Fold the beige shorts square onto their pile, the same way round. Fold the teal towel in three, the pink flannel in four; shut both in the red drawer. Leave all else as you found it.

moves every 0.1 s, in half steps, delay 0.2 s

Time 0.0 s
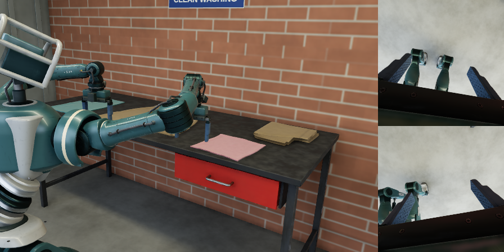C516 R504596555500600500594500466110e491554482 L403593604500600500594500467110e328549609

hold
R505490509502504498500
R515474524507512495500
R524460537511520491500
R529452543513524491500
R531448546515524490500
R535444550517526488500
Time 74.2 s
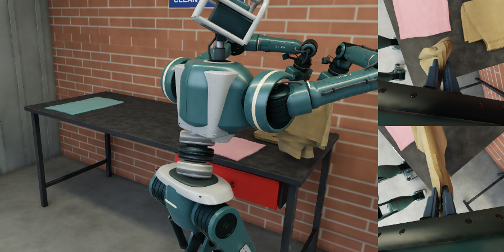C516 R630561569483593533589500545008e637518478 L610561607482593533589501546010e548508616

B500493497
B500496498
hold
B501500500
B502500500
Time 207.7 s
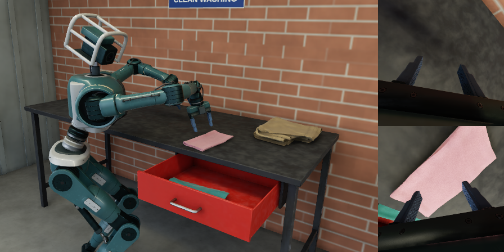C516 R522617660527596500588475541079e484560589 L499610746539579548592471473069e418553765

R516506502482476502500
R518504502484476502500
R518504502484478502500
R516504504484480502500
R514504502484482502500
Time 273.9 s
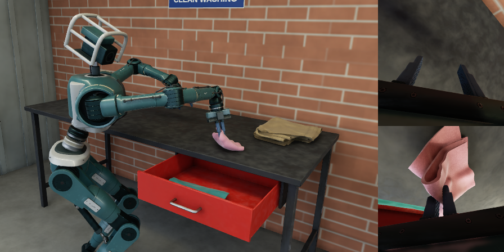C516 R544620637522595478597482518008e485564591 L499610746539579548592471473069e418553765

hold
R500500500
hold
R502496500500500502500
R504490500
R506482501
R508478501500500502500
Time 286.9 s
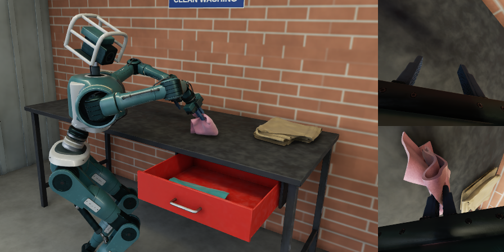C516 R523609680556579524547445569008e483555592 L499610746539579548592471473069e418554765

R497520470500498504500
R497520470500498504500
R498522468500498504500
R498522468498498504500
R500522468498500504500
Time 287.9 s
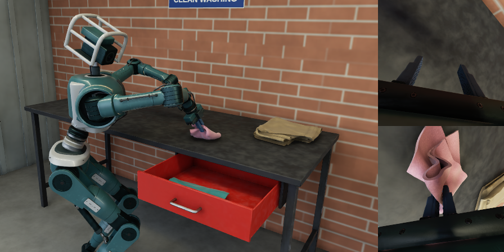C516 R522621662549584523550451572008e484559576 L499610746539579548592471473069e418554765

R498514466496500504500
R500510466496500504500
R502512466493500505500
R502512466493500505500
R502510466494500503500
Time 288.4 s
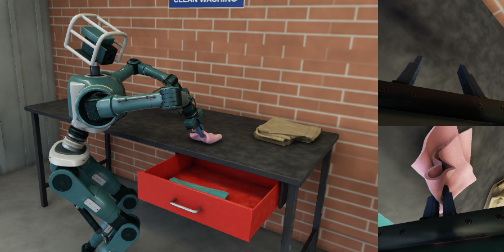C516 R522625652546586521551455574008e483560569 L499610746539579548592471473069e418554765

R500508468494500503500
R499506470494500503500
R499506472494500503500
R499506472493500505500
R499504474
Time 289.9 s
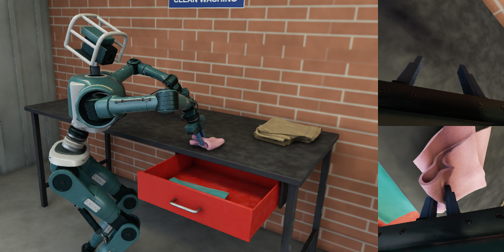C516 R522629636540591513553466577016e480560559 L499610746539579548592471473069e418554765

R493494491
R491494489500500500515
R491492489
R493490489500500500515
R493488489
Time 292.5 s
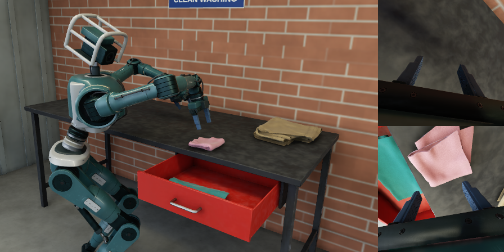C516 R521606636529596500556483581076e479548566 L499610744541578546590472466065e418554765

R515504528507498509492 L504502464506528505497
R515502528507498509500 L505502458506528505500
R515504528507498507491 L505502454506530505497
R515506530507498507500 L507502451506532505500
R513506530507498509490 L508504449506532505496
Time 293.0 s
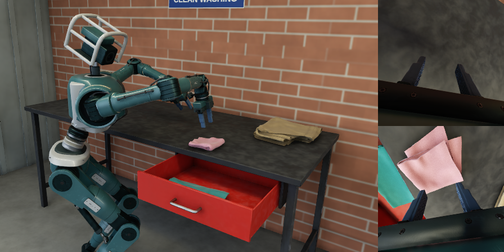C516 R525606643522597507556482581058e481551572 L500610734549578539580478444059e419553764

R513506528507498509500 L508504445505534507500e520486486
R513508526509498509490 L509504441507534507497
R513510526509498509500 L511504439508534505500
R513510526509498509490 L511506435506536505496
R511510525507498509500 L511506433505534507500
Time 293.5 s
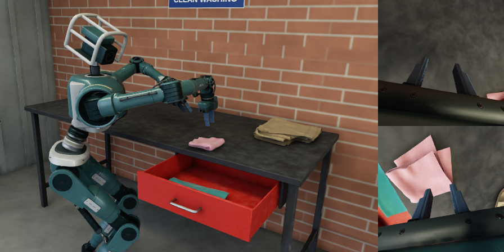C516 R529608651513598514556481581030e483556579 L502611720555579527559486421049e424550761

R510510523507498509490 L512506431505534507497
R510512521509498509500 L512508431506534505500e534488469
R508512521509496509495 L512508431506534505496
R508512519507498509500 L512506429506534505500
R506512517507498509495 L512508431506534505500
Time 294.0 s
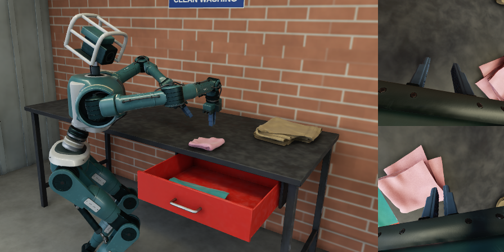C516 R532611657505598521556480581011e485561586 L505613703558581515534493406042e433548754

R506516515 L512510431506532505500
R507518513502500502500 L512512431506530503500
R507522511 L512518431502530502500
R505526511 L514524431500530500500
R505528509e499508510 L516530431500528500500e534512462
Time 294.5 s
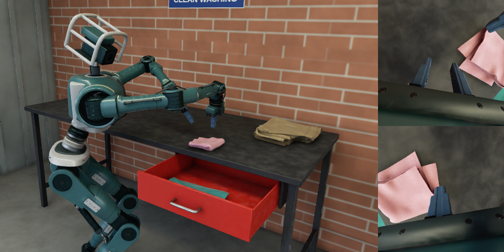C516 R534615662497596526556479581000e485566592 L508616681556583500500500400038e442548745

R503528506 L516534431500526500500
R503526506 L515534437498522500500
R501524506 L512528445498520500500
R502512502 L507516469500512500500
R500504500 L501504490
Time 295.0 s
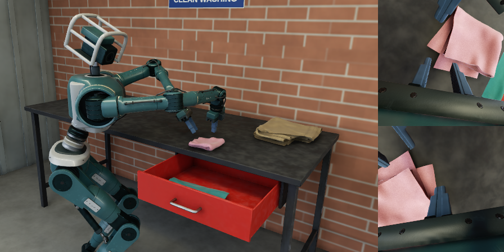C516 R535623664497596526556480580000e484569596 L512624662554583486475500403038e452552735

hold
hold
R500506500 L500504500
R500510500 L500508500
R498516500 L498512498
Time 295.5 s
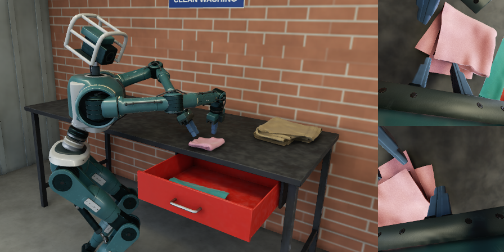C516 R535624665497596526556479580000e484570596 L513626658553583483470500405038e454554732

R498518500 L496512498
R498518498 L496514498
R498518498 L498514500
R498520500 L498514500
R498518500 L498514498
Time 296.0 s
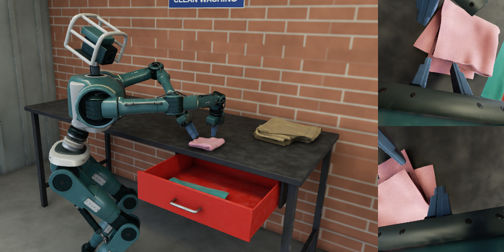C516 R535628665497596526556479580000e485572596 L512629658553583483470500405038e455555732

R498516500 L498512498
R500514498 L498510498
R500508500
hold
L500500500500500500497
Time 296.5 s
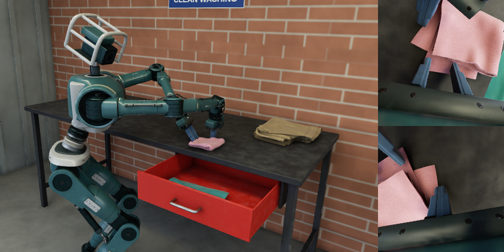C516 R535633665497596526556479580000e485575595 L512633657553583483470500405038e455557731

hold
hold
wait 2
R500502500 L500502500
R500504500 L500504500
L500504500500500500503
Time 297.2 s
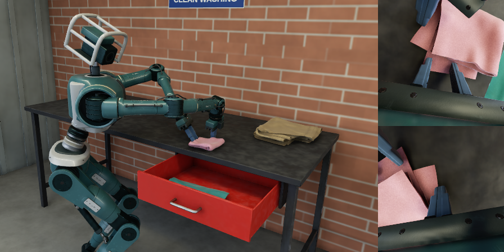C516 R535633665497596526556479580000e485575595 L512633657553583483470500405035e455557731

hold
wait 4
L500504500
L500504500500500500494
L500504502
L502504504500500500495
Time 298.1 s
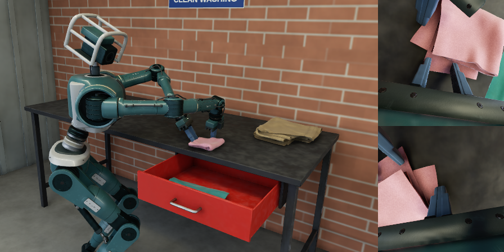C516 R535633665497596526556479580000e485575595 L512633657553583483470500405038e456558731

L501504506
L501504506500500500497
L501504506
L501504506500500502496
L501504506
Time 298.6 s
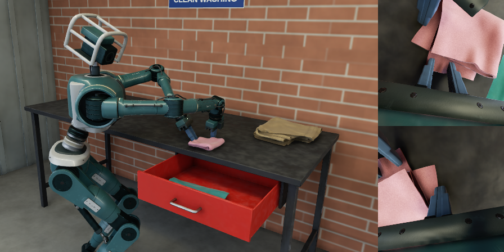C516 R535633665497596526556479580000e485575595 L512634658554583483470500405026e455558732

L503504506502500500496
hold
L501504506500500500497
L501504506
L501504506500500502495
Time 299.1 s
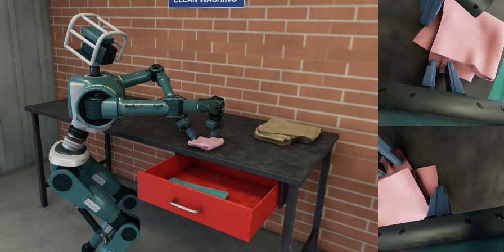C516 R535633665498596526556479580000e485575595 L512634659554583483469500405018e455558732

L503504506
L503504506502498500495
L501504506502498500495
L502504504500500500500
L502504504
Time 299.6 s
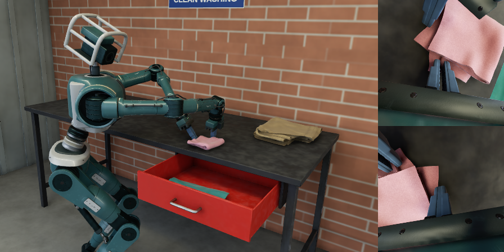C516 R535633665498596526556479580000e485575595 L513634660554583483470500405004e454558733

hold
hold
L504494502500502502500
L506486501500506502500
L508486499500508500500
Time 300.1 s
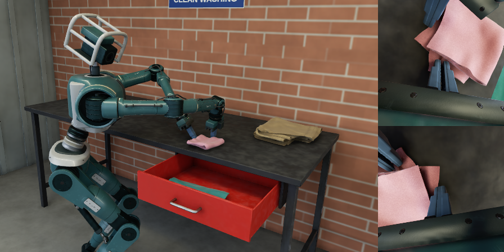C516 R535633665497596527556479580000e485575595 L513634661554583483470500405004e454558734

L510490499500508500500
L512494497500510500500
L512496497500510500500
L510498497500510500500
L511498495500512498500
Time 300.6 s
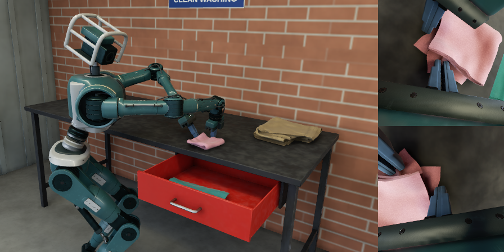C516 R535633665497596526556479580000e485575595 L515631660552583479463500407004e454557734

L513498495500512500500
L513500495500510500500
L513500495500510500500
L510500497500510500500
L510500497500508500500
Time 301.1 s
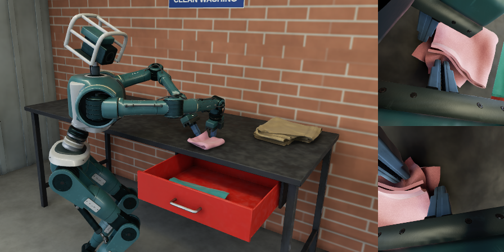C516 R535633665497596526556479580000e485575595 L518630659550583474454500411004e454557734

L508500497500506500500e503496494
hold
hold
L500502500
hold
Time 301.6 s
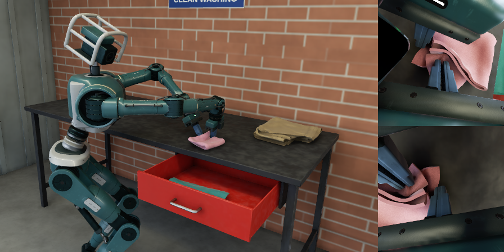C516 R535633665497596526556479580000e485575595 L520630658548583471448500415004e454557733

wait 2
L502504504500502500510
L505506509500502500518
L507508509
L507506509500500500510
L505502509
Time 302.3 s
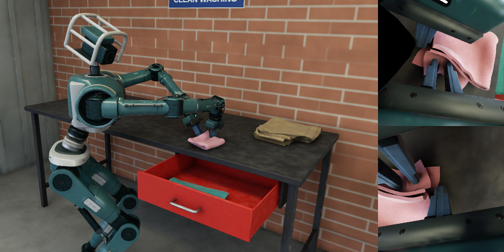C516 R535633665497596526556479580000e485575595 L521631659548583471447500415020e454558733

L505500509500498500508
L507500507
L505498507500500500504
L503496506
L504496504
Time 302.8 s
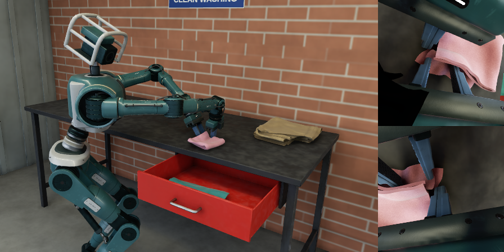C516 R535633665497596526556479580000e485575595 L522631661548583471448500415038e454558734

hold
hold
hold
hold
L491496505
L483490512
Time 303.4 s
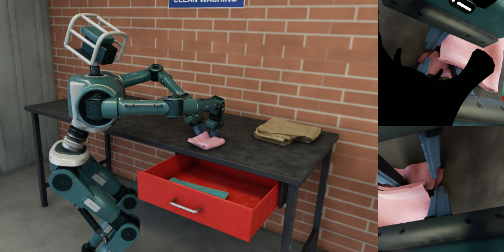C516 R535633665497596526556479580000e485575595 L523631662548583471448500415042e454558735

L476488515
L474488515
L472484515
L468482515
L464482512
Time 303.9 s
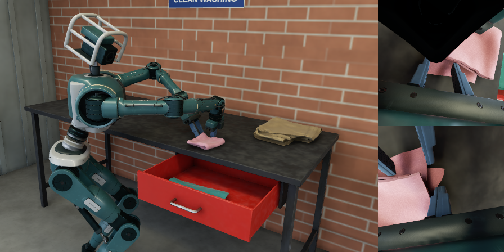C516 R535633665497596526556479580000e485575595 L518628666548583471448500415042e450556739

L465482510
L465482510
L467482510
L469484507
L471484507
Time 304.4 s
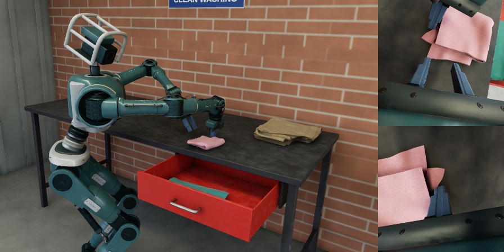C516 R535633665497596527556479580000e485575595 L508623669548583471448500415042e444553745

L473486505e480486514
L475490503e485486508
L486494502
hold
hold
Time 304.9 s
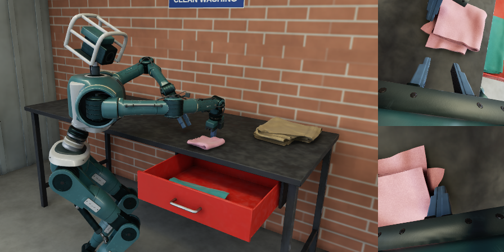C516 R535633665497596527556479580000e485575595 L501619671548583471448500415042e439550749

hold
R502482502500500500510
R504462504500500500523
R504448502500500498500
R500444496496500496528e498458496
R494440481493502491500e499448472
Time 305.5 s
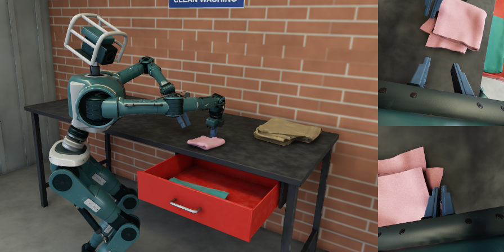C516 R535629665497596526556479580009e485573596 L501619671548583471448500415042e439549749

R490440467491504487526
R483444452492504485500
R478450445489504487523
R472460445487504487500
R469470448486504484508
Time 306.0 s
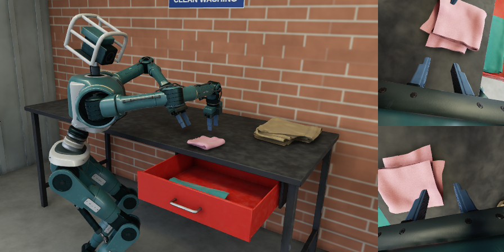C516 R533614658508598521556479580053e484561586 L501619671548583471448500415042e439549749

R467476452486504484500
R465482454485504486500
R463488456485502488500e484468464
R466492464489502491500e485472472
R480496480492502495500
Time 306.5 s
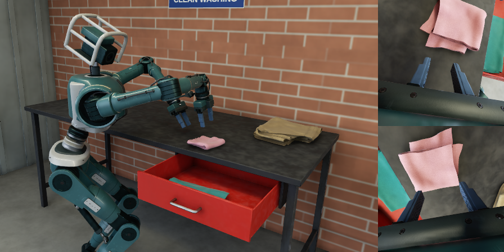C516 R524605644522597508556481581070e481551572 L501619671548583471448500415042e439549749

R495500493
hold
R500500500
R500500502500500500496
R496502516500500504500 L501498508
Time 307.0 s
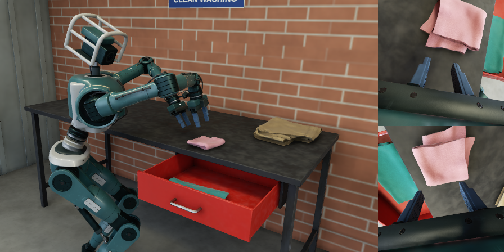C516 R519604639527596502556483581070e479547568 L501619671548583471448500415042e439549749

R493506529501500508491 L500496518500502502500
R490510539501498510500 L501496526
R489512541499498510494 L501494530502502502500
R487516543499498510500 L500494532
R489518543499500512494 L500494532502502502500
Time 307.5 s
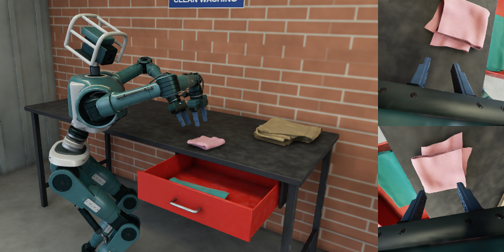C516 R518606646521598502556486581056e480548573 L501618675547583471447500415042e436550752

R491522543499500512500 L500494534
R491526541501498512494e505514545 L500492536502502502500
R492528537501498512500 L500492536
R494528534499500510494 L500492534502502502500
R497534530499500508500 L500494534502502502500
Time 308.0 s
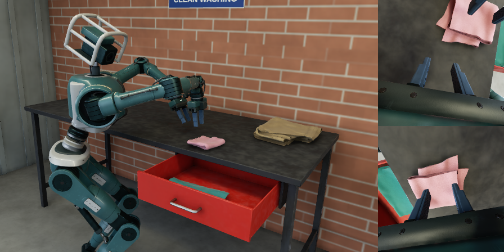C516 R515612658510600502557493582043e483553586 L501616685544585471445500416042e430551757

R497536526499500506500 L500492534502502502500
R498538522499500506500 L500494532502502502500
R500538520499500506500 L501494528
R500536516500500504500 L501496526502502502500
R501532512500500504500 L500496522e487496505
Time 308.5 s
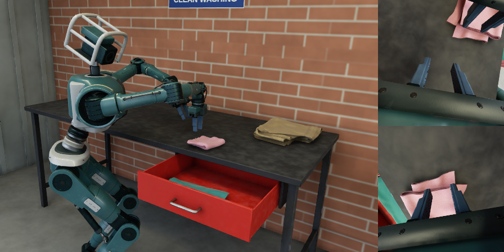C516 R514621665502600500557499582037e483559595 L501614694542586471444500417042e424552761

R501518506 L501498512
R500506502
R500500500 L500500500
hold
hold
R500504500
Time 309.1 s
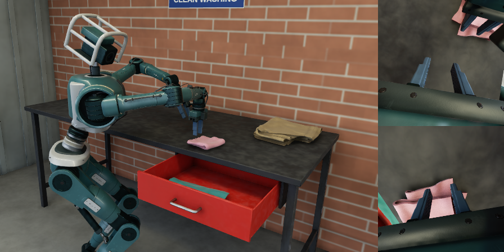C516 R514627667500600500557500582037e483564599 L501613697541587472443500418042e422552762

R500510498
R500514498
R500514498
R500516498
R500518498e500502500
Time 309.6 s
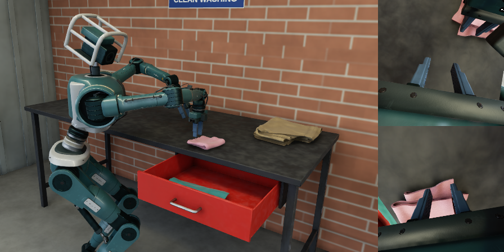C516 R514629667500600500557500582037e484565599 L501613697541587472443500418042e422552762

R500516500
R500514500
R500514498
R500512498
R500508500
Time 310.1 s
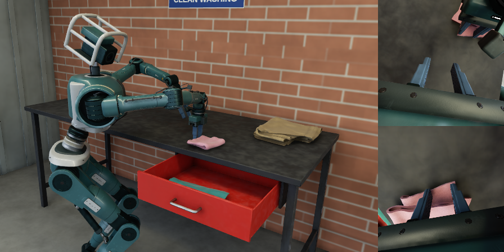C516 R514634666500600500557500582037e484567599 L501613697541587472443500418042e422552762

hold
hold
R500506500500500500496
hold
hold
hold
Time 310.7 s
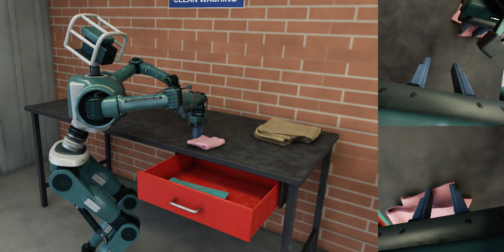C516 R515634666500600500557500582033e484567599 L501613697541587472443500418042e422552762

R500506500500500500496
hold
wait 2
R500506500500500500496
hold
hold
